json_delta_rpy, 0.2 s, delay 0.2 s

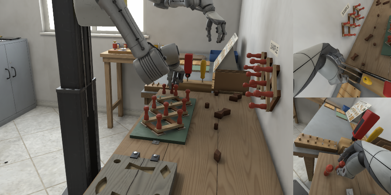R 353 142 871, -15 8 -99, 50 87 -1, 19, tips 16 33 134, 26 68 136, 7 68 135, -11 43 71. L 562 249 1108, 0 0 -100, -71 71 0, 46, tips 13 -20 134, 26 -82 135, 6 -81 135, -11 -43 71. Camera 413 -1218 1275, -14 94 -33, 99 14 0

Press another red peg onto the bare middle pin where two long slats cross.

{"right": {"position": {"x": 0.1, "y": 0.3, "z": -0.3}, "grip": 0.08, "index": {"index_x": 0.1, "index_y": -0.7, "index_z": 0.1}, "middle": {"middle_x": 0.0, "middle_y": -2.5, "middle_z": 0.1}}}
